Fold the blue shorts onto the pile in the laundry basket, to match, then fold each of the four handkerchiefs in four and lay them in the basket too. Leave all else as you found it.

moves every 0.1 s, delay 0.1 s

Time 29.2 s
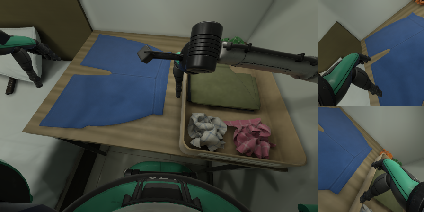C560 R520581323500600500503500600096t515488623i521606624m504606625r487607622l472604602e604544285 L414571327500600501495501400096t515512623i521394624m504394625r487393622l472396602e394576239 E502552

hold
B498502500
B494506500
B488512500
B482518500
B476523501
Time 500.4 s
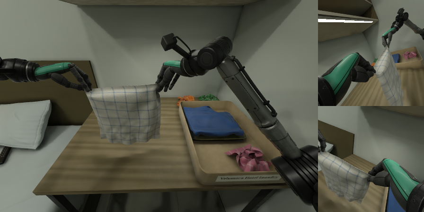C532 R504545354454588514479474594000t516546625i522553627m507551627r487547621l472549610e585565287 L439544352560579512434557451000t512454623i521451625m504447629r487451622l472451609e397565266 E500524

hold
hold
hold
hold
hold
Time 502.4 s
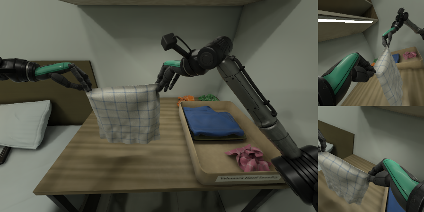C532 R504544354454588514479474594000t516546625i522553627m507551627r487547621l472549610e585565287 L439544352560579512434557451000t512454623i521451625m504447629r487451622l472451609e397565266 E500524

hold
hold
hold
hold
hold
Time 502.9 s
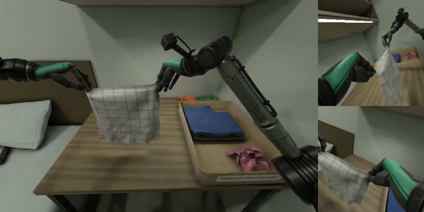C532 R504544354454588514479474594000t516546625i522553627m507551627r487547621l472549610e585565287 L439544352560579512434557451000t512454623i521451625m504447629r487451622l472451609e397565266 E500524

hold
hold
hold
hold
hold
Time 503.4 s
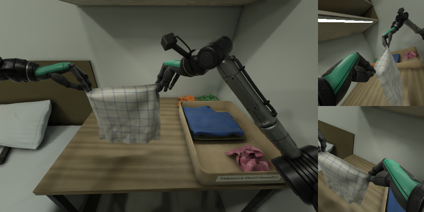C532 R504544354454588514479474594000t516546625i522554627m507551627r487547621l472549610e585565287 L439544352560579512434557451000t512454623i521451625m504447629r487451622l472451609e397565266 E500524

hold
hold
hold
hold
hold
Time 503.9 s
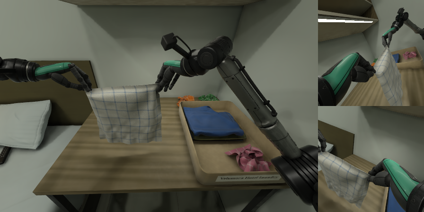C532 R504544354454588514479474594000t516546625i522554627m507551627r487547621l472549610e585565287 L439544352560579512434557451000t512454623i521451625m504447629r487451622l472451609e397565267 E500524

hold
hold
hold
hold
hold
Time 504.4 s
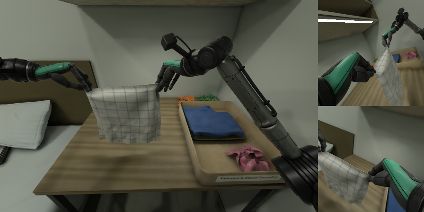C532 R504544354454588514479474594000t516546625i522554627m507551627r487547621l472549610e585565287 L439544352560579512434557451000t512454623i521451625m504447629r487451622l472451609e397565266 E500524

hold
hold
B501500500
B505501501
B513503502
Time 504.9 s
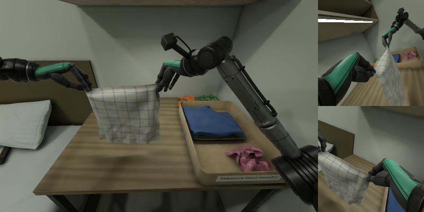C532 R504544354454588514479474594000t516546625i522554627m507551627r487547621l472549610e585565288 L439544352560579512434557451000t512454623i521451625m504447629r487451622l472451609e397565267 E500524

B521504504
L497502504 B527505505
B531506505
B533507505
B532506506
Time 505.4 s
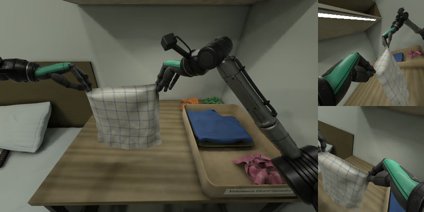C532 R504544354454588514479474594000t516546625i522554627m507551627r487547621l472549610e585565287 L439544352560579512434557451000t512454623i521451625m504447629r487451622l472451609e397565266 E500524

B528506505
B522505504
B515503502
hold
hold
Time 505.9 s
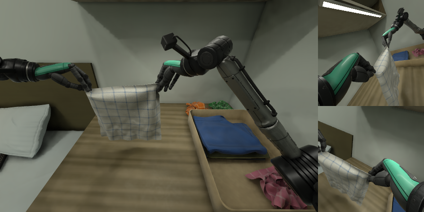C533 R504545354454588514479474594000t516546625i522554627m507551627r487547621l472549610e586565287 L439545351560579511434557451000t512454623i521451625m504447629r487451622l472451609e398565266 E500524

hold
hold
hold
hold
hold
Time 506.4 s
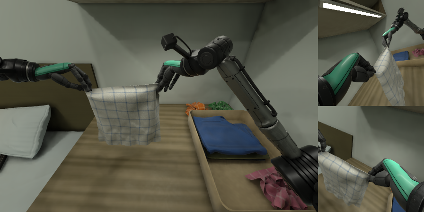C532 R504544354454588514479474594000t516546625i522554627m507551627r487547621l472549610e585565287 L439544352560579512434557451000t512454623i521451625m504447629r487451622l472451609e397565266 E500524

hold
R500499499500500500500 L500499499500500500500
hold
hold
hold
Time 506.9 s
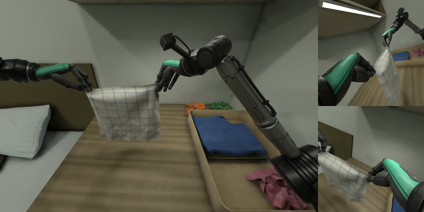C532 R503544354455588514479474594000t516546625i522554627m507551627r487547621l472549610e585565288 L439545352560579512434557451000t512454623i521451625m504447629r487452622l472451609e397565267 E500524

R502500500
hold
hold
hold
R505503507500501500500 L504502508
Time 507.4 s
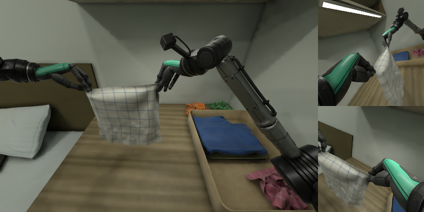C532 R503544354455588514479474594000t516546625i522554627m507551627r487547621l472549610e585565288 L439544352560579512434557451000t512454623i521451625m504447629r487452622l472451609e397565266 E500524

R509507514500502499500 L509506516500501500500
R511509518500502498500 L512508521
R510509519500502498500 L512508521501501501500
R510508518501502499500 L512507521
R509508514501502499500 L511508518
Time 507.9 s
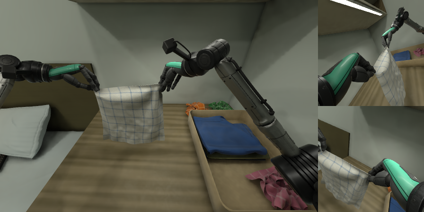C532 R507547360458589515481475595000t516546625i522554627m507551627r487547621l472549610e585564288 L444548359560579511433557452000t512454623i521451625m504447629r487452622l472451609e402564272 E500524

R506511502500502498500 L507510504500500500500
R502513490498501498500 L502512490
R500513483498501498500 L499512482
R499513481498500498500 L499513481
R500514482498500498500 L500514482
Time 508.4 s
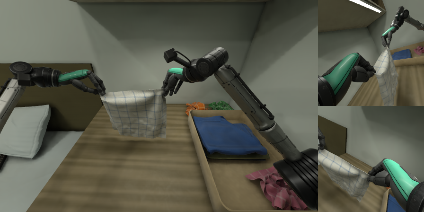C532 R509553360461591516483476596000t516546625i522554627m507551627r487547621l472549610e587567286 L447553360560579511433557452000t511454623i521451625m504447628r487453622l472451609e403568271 E500524

R500514482497500498500 L500514482
R500514481497500498500 L500514480
R499515478497500498500 L500514477
R499515476497500498500 L500515476e489510474
R500515476497500498500 L500515476e489508474
